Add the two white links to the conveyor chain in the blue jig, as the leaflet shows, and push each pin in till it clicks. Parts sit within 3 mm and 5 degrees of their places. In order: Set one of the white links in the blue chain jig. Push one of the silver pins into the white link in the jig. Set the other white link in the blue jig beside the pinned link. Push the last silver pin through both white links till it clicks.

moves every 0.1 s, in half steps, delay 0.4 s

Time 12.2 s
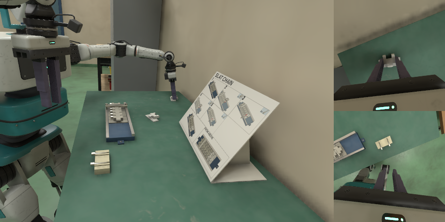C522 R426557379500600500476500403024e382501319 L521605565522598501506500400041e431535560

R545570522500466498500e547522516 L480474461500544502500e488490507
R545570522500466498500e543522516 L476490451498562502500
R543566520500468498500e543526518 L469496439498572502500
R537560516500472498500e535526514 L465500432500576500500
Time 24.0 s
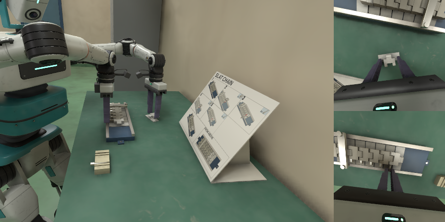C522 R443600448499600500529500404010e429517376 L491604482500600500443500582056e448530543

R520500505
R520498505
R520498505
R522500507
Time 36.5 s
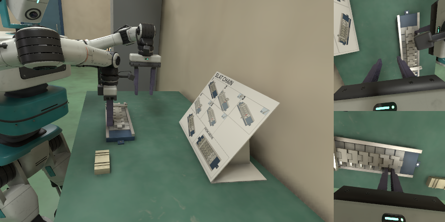C522 R448600441499600499528500404010e430519370 L479573470500600500404500472056e447515537

R502500500502500496500
hold
hold
hold
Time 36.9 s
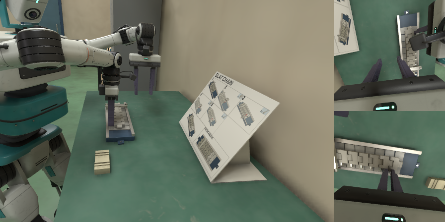C522 R449600441498600499529499404010e430520371 L479573470500600500404500472056e447515537

hold
R504500502500500500514
R504498502502500498500
hold
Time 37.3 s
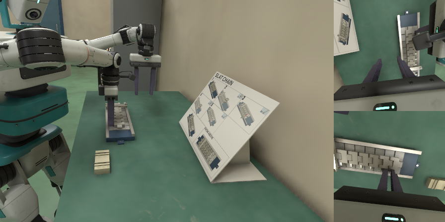C522 R449600441499600499528500404010e430520370 L479573470500600500404500472056e447515537

hold
hold
R498486500
R494466498
R492446492
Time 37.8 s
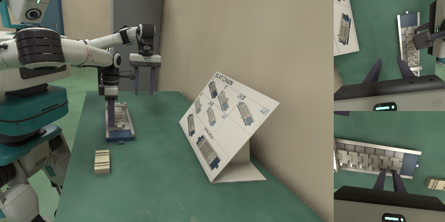C522 R449600441500600500528500404024e430519370 L479573470500600500404500472056e447515537

R491432484
R490434462
R487442437
R484448423
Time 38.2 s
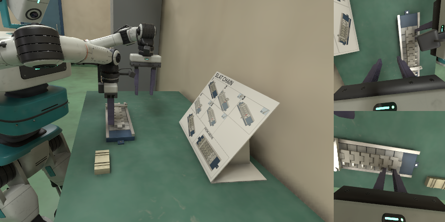C522 R449596441500600500528500404024e429518369 L479573470500600500404500472056e447515537

R482454421e463476430
R483464435
R490474452
R495484472
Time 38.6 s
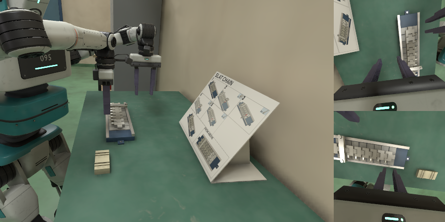C522 R447582433500600500528500404024e425511360 L479573470500600500404500472056e447515538

hold
hold
L520512507502500496460
L545524514504502490460
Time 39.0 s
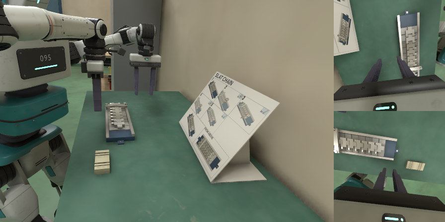C522 R443573417500600501528500404024e417507346 L479573470500600500404500472056e447515537

L567538523503502486460
L583548528505504482500
L594550531505504480460
L594550529505504478478
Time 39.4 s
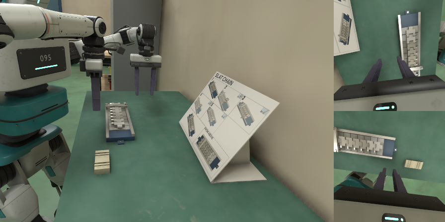C522 R443573417500600500529500404024e417507346 L481574471501600501404502472056e448515537

L594550529505504478500e506516498
L594550529505504478500
L585546526505502480500
L573542520503502482500
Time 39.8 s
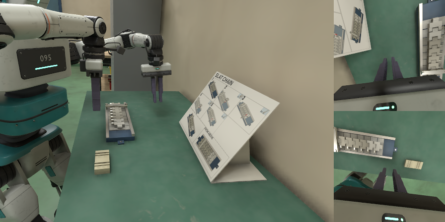C522 R443573417500600500528500404024e417507346 L498584477513599504404514474016e449520537

L554542507501502488500
L536542496
L521530485
L513514475
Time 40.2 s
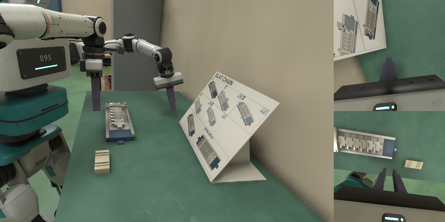C522 R443573417500600500528500404024e417507346 L518595483528596508407529478000e451524536

L507504474
L501502474
L499500476
L497500478
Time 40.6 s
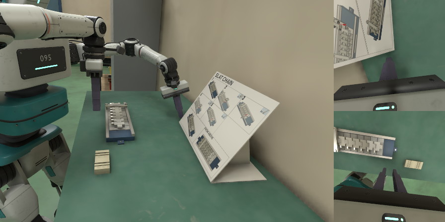C522 R443573417500600500528500404024e417507346 L527603483533594508408534479000e454528532

L497500478
L497500476
L497500478
L497500478
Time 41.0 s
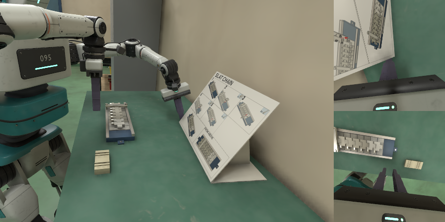C522 R443573417500600500528500404024e417507346 L528604477533594508408534479000e457529527

L497500478
L497500480
hold
L500500496
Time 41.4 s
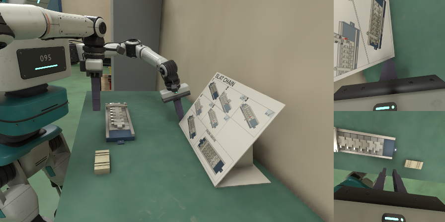C522 R443573417500600500528500404024e417507346 L527604473533594508408534479000e457529524

hold
hold
L489484511500500500540
L477468523500500500540
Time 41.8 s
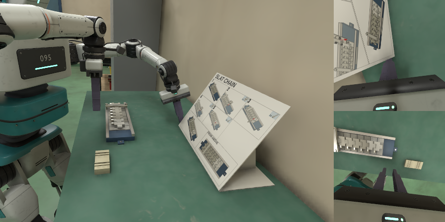C522 R443573417500600500528500404024e417507346 L527604469533594508408534479000e458529522

L467458528498500502540
L455456528498500506540
L437452527497500514540e476470539
L421448526495498522540e474472539
L413444524495498524520
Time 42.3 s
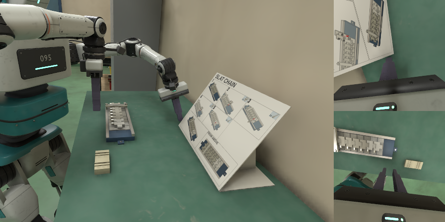C522 R443573417500600500528500404024e417507346 L524600471533594508409534479000e457527525

L411444524495498526500
L411444524495498526500
L415446524495498524500
L433456519497498520500
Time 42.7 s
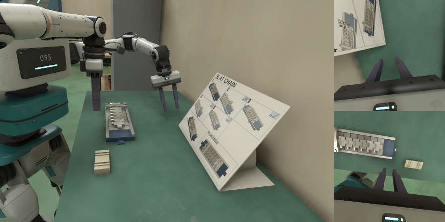C522 R443573417500600500528500404024e417507346 L511590477525597505406525477055e451521535

L453470512497498516500
L476486505
hold
hold
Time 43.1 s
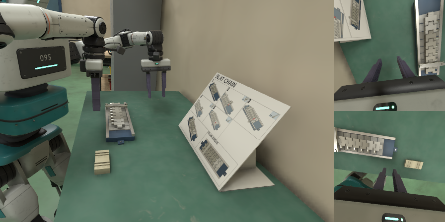C522 R443573417500600500528500404024e417507346 L492577482507600501403507475056e445519543

L500500500
hold
hold
hold
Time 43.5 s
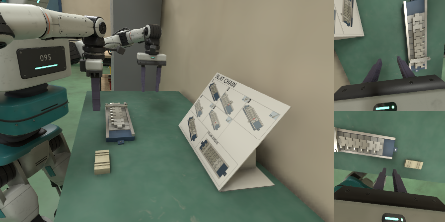C522 R443573417500600500528500404024e417507346 L485573484501600500403501474056e443518545

hold
hold
hold
hold
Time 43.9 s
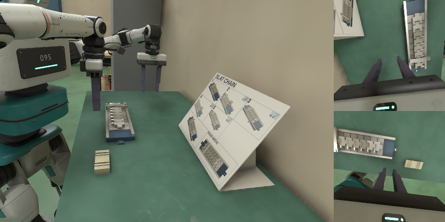C522 R443573417500600500528500404024e417507346 L485573484500600500403500474056e443518545

hold
hold
hold
hold
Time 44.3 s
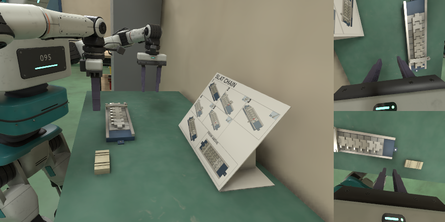C522 R443573417500600500528500404024e417507346 L485573484500600500403500474056e443518545

done
